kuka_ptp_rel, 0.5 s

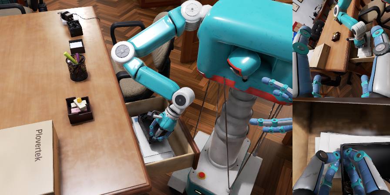R joints 61 46 -81 120 -142 99 83, 414 -223 716, 39 -31 -87, -92 -16 -35, 0, tips 0 -6 122, 7 0 122, 0 8 122, -7 0 123. L joints 55 39 -8 102 -65 83 -126, 438 108 1086, -14 -94 -32, -99 16 -4, 126, tips 0 73 123, 73 0 123, 0 -73 123, -73 0 123. Torso joints 348. Camera 1002 101 1557, -62 -39 -68, -53 85 0

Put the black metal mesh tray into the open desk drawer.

R: PTP_REL {A1 -2.22, A2 -1.38, A3 -1.93, A4 -3.36, A5 -3.30, A6 -2.78, A7 -0.07}
R: GRIP(0.0)
R: SET_thumb({thumb_x 0.0, thumb_y -1.6, thumb_z 1.7})
